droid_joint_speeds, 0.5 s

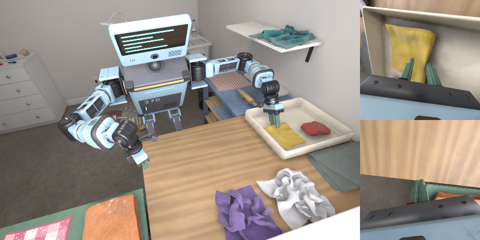R joints 122 33 -77 90 94 -97 -52, 561 -145 868, -5 13 -99, 94 34 0, 0. L joints 131 103 -103 110 81 -54 -80, 453 572 797, 51 1 -86, -86 0 -51, 31. Torso joints 283. Base. Camera 1073 -65 1488, -77 14 -63, 24 97 -8

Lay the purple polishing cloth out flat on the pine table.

[0.00, 0.00, 0.00, 0.00, 0.00, 0.00, 0.00, 0.68, 0.04, -0.41, 0.31, -0.34, 0.18, -0.65, 0.02, 0.64, 0.000, 0.000, 0.000, 0.000]
